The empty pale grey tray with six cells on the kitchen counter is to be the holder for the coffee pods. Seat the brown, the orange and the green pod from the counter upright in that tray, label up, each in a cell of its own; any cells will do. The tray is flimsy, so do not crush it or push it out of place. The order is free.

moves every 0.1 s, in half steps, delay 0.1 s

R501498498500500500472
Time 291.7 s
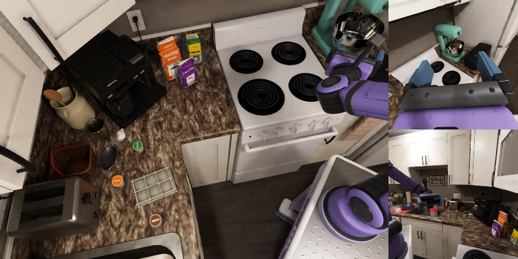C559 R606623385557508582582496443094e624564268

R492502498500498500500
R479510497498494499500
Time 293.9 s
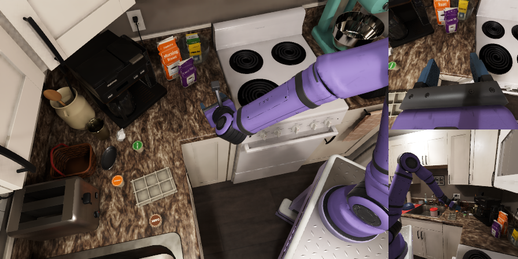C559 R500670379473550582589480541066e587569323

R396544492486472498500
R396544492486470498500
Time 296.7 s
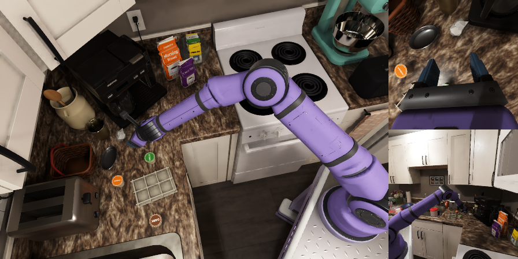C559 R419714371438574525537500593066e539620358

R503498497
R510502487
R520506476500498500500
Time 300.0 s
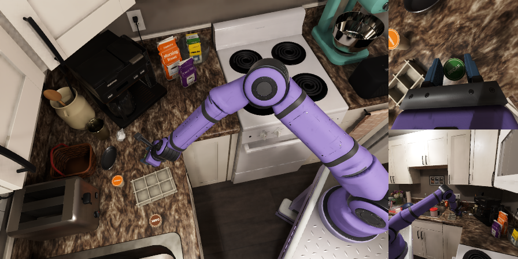C559 R431728355437575521532500595045e539620357

R503484499
R503468497500498500500e510480493
R507444490500496500500e518460484
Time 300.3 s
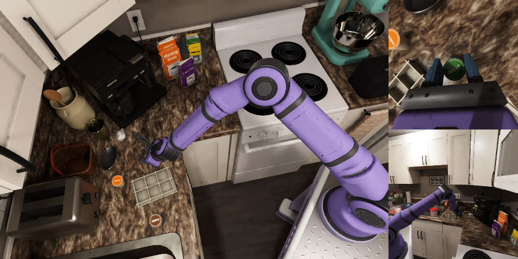C559 R431727355437575521532500595045e539619357

R516428479500496500500e526442472
R531432457500494500500e531438470
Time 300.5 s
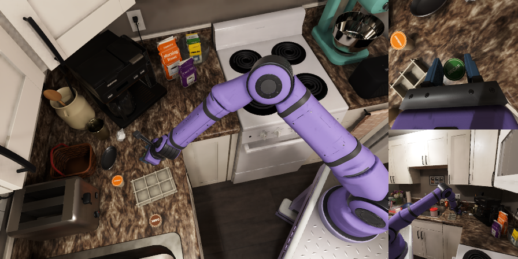C559 R431722354437575520531500595045e541615356

R544450439500492500500e532446478
R548480434500494500500e526468492
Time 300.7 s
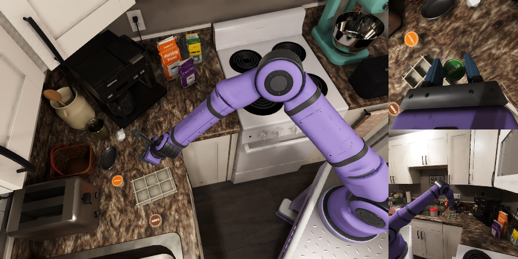C559 R434714350436575519528500596045e545608352

R546504440500496500500e514490504
R533522453500496500500e501508512
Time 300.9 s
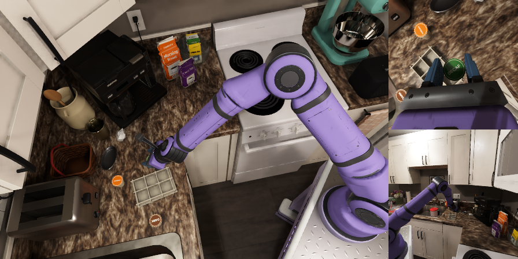C559 R440711343436575517526500596045e548604351

R521530468500496500500e494520517
R512530484
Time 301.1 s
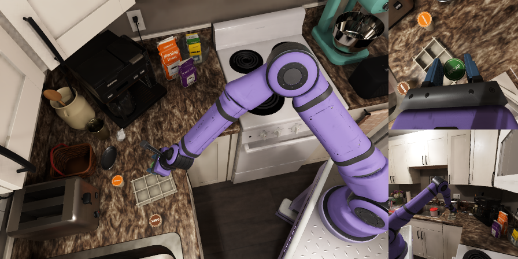C559 R443714338436575516525500597045e549604352

R506522492
R503512497
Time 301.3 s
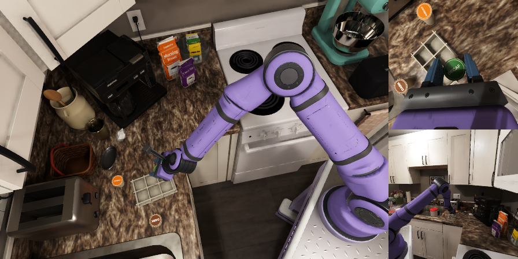C559 R445717336436575516524500597045e548607354

hold
hold
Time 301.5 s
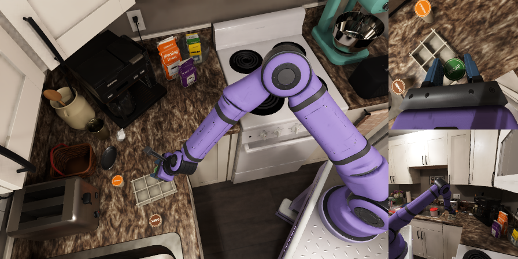C559 R445719336436575516524500597045e547608355

R501498498
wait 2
R503504497
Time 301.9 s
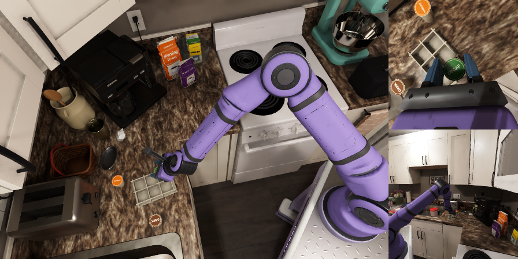C559 R445719336436575516524500597045e547608355

R506512496
R505520498
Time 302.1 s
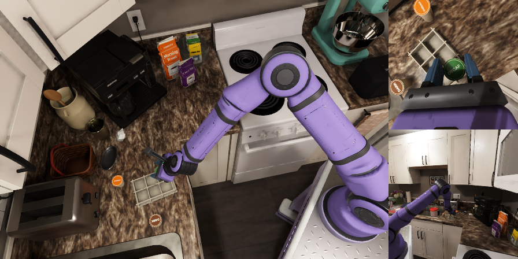C559 R445720335436575516524500597045e547609356

R503524499
R501524498
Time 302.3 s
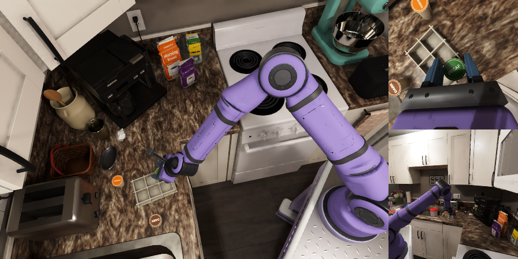C559 R446723335436575516524500597045e546611357

R502518496
R503512499
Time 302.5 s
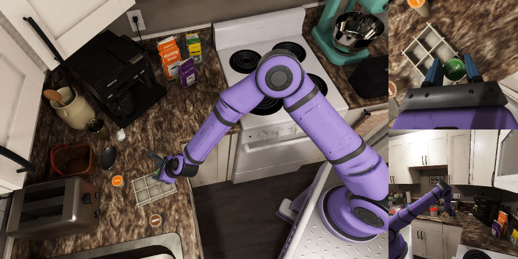C559 R445725335436575516524500597045e545613358

R503506499
hold
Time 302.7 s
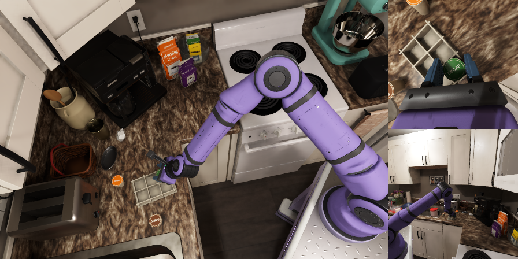C559 R446727335436575516524500597045e545614359

R501498498
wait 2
R503498499500500500520
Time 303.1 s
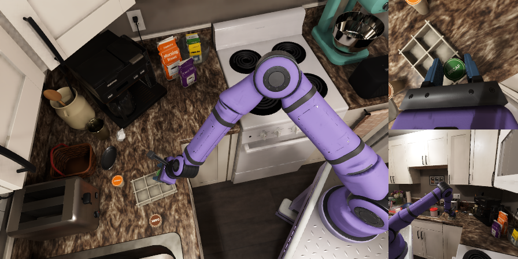C559 R446727335436575516524500597045e544615359

hold
hold
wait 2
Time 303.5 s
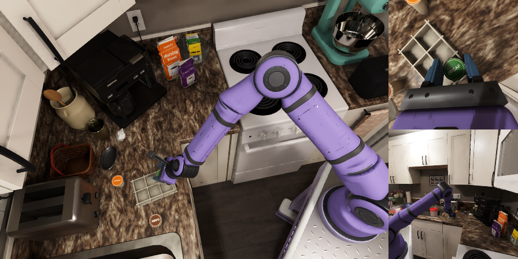C559 R446727335436575516524500597045e545615359

hold
hold
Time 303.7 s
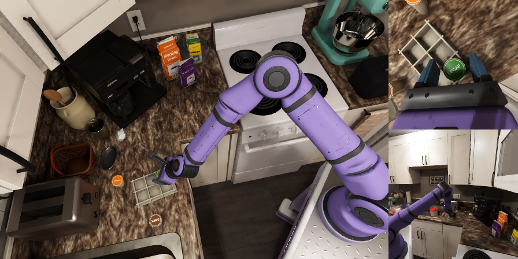C559 R446727335436575516524500597065e545615359

hold
R502484496
R501468489500498500500
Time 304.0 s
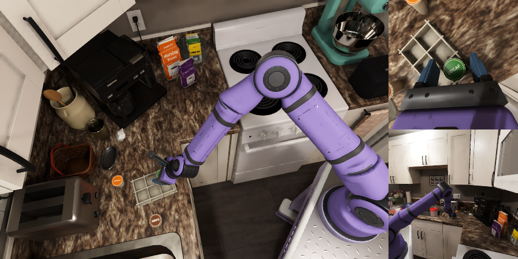C559 R446727335436575516524500597065e545615359

R498454466500492500500
R496448441500488500500
